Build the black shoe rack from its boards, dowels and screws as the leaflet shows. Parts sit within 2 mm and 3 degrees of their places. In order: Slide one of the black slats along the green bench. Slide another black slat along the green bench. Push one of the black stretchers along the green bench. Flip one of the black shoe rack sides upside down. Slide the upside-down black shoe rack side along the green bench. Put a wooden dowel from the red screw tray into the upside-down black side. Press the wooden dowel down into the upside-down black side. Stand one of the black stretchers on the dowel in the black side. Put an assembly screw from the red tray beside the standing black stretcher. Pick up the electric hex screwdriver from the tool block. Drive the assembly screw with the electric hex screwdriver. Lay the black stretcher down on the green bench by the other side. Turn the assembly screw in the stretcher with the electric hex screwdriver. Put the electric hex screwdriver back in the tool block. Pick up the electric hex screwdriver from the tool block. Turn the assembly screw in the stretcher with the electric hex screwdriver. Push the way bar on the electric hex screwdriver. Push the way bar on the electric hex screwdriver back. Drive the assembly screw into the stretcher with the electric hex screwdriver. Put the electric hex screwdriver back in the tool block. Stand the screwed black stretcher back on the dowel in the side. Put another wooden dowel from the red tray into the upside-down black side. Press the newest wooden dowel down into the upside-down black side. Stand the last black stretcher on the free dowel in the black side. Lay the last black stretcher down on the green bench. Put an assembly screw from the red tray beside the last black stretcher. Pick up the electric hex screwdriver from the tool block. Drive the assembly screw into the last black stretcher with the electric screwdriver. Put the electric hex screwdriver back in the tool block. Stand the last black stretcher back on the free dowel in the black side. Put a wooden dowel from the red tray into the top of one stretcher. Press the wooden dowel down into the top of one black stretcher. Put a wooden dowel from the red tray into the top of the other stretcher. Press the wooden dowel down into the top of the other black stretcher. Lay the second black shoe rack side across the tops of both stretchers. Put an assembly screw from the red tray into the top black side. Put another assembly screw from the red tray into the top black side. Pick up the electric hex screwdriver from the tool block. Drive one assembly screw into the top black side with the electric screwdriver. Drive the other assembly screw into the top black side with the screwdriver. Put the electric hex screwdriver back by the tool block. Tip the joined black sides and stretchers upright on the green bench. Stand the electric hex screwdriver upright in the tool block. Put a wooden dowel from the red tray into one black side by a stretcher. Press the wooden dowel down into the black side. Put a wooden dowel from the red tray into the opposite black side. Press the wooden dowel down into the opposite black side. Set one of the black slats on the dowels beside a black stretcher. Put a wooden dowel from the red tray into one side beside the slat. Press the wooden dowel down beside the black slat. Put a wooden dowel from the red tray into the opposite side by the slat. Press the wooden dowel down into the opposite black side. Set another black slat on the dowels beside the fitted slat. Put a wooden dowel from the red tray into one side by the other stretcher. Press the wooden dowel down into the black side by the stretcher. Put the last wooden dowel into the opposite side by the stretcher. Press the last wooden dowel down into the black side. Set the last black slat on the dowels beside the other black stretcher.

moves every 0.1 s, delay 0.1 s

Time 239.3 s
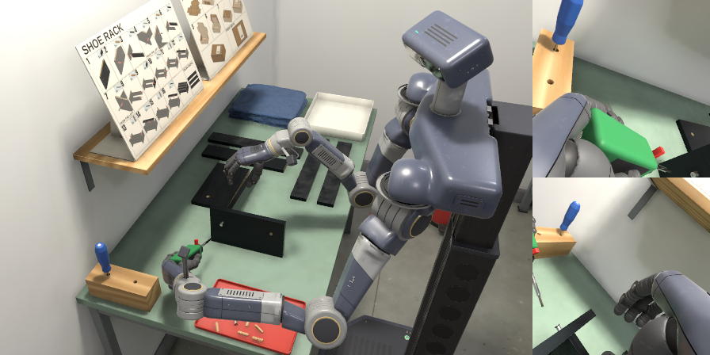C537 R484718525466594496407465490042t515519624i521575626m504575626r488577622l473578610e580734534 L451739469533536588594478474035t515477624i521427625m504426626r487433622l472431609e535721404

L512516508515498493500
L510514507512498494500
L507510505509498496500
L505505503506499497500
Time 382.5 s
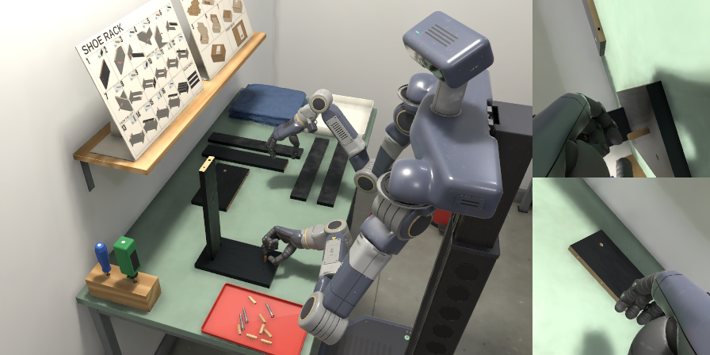C537 R519732578500600500400500506050t515514624i521579626m504580625r487580622l473582609e591736553 L502759486422549461543498410007t518469606i518437608m506457574r490460566l479461560e534722407

L501500497500500499500
hold
L501499499
hold
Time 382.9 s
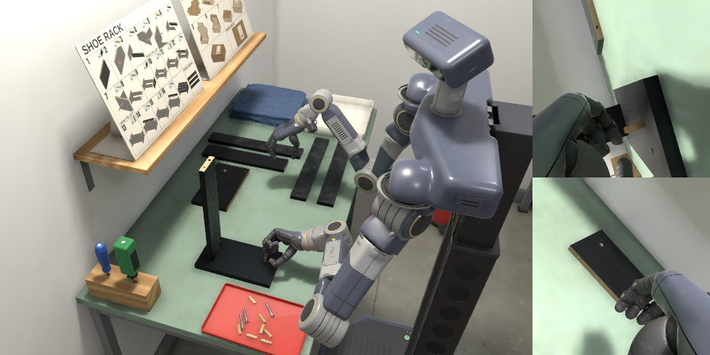C537 R519732578500600500400500506050t515514624i521579626m504580625r487580622l473582609e591736553 L502759484423551461544497410007t518469606i518437608m506457574r490460566l479461560e534721405

L501500500
L501503500
L501505500
L501506499
L501507499
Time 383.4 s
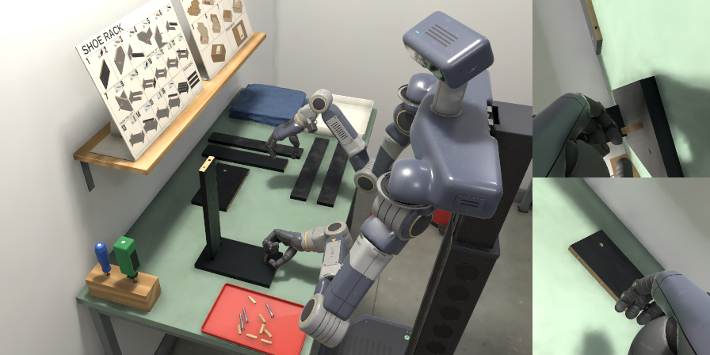C537 R519732578500600500400500506050t515514624i521579626m504580625r487580622l473582609e591736553 L502761484423551461544497410007t518469606i518437608m506457574r490460566l479461560e535722405

L501508499
L501509500500500499500
L501510500
L501511499i500499500
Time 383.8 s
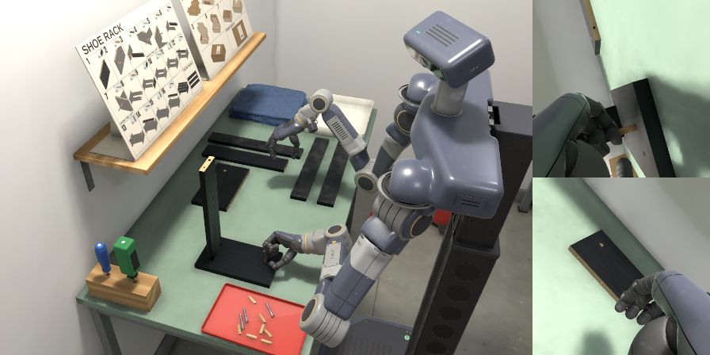C537 R519732578500600500400500506050t515514624i521579626m504580625r487580622l473582609e591736553 L502762484423551462544499410007t518469606i518438608m506457574r490460566l479461560e535722405

L501513499
L501513499
L502514500
L502515500i500498503
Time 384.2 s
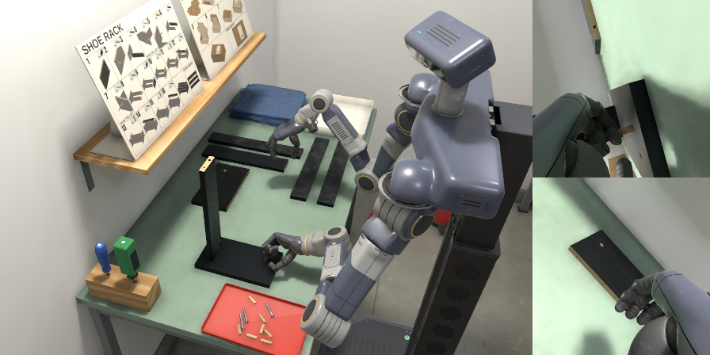C537 R519732578500600500400500506050t515514624i521579626m504580625r487580622l473582609e591736553 L502763484423551462544501410007t518469606i518438606m506457574r490460566l479461560e535722405

Li499498503
Li499498504
Li499497504
Li499497504
L502512499i499497504
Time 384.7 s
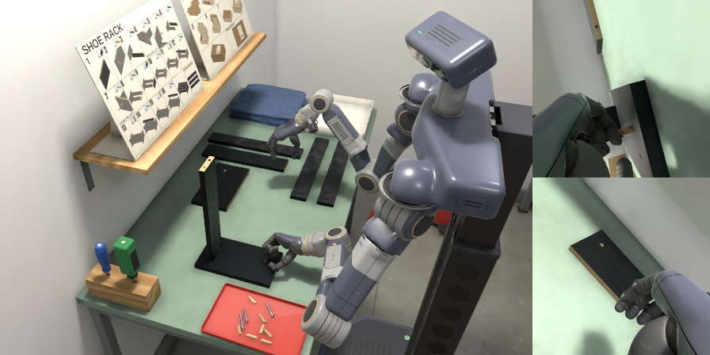C537 R519732578500600500400500506050t515514624i521579626m504580625r487580622l473582609e591736553 L502763484423552463544502410007t518469606i518439606m506457574r490460566l479461560e535722405

L501503498
L500491499i499497504
L502475501
L507463503i500500499
